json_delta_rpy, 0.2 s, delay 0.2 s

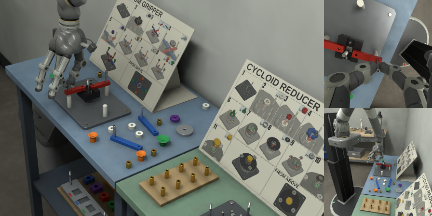R 368 127 112, -7 -6 -100, -79 -60 9, 1, tips 0 -14 175, 30 98 176, 0 11 178, -30 94 176. Camera 224 -1316 962, 25 80 -55, 96 -27 5

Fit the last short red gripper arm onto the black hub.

{"arm": {"position": {"x": 0.4, "y": 0.1, "z": -4.0}, "rotation": {"roll": 0.3, "pitch": -0.9, "yaw": 0.0}, "grip": 0.00}}
